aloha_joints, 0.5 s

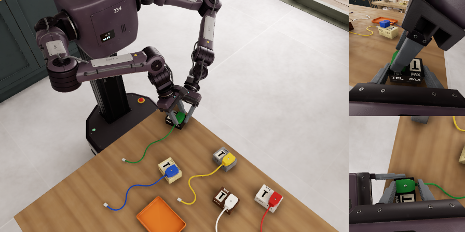R joints 100 19 -101 95 -69 -10 146, 545 5 860, 36 13 -92, 35 -94 1, 51. L joints 57 54 -79 106 -20 9 -120, 521 14 829, 32 -85 -42, -94 -35 0, 75. Torso joints 614. Camera 1100 -455 1816, -47 37 -80, 64 77 -2
[0.998, 0.944, -1.387, 1.846, -0.348, 0.152, -2.093, 0.68, 1.750, 0.328, -1.754, 1.659, -1.213, -0.178, 2.541, 0.46, 0.614]

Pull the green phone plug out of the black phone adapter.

[0.995, 0.935, -1.394, 1.834, -0.353, 0.155, -2.105, 0.59, 1.749, 0.328, -1.752, 1.659, -1.210, -0.176, 2.537, 0.31, 0.614]
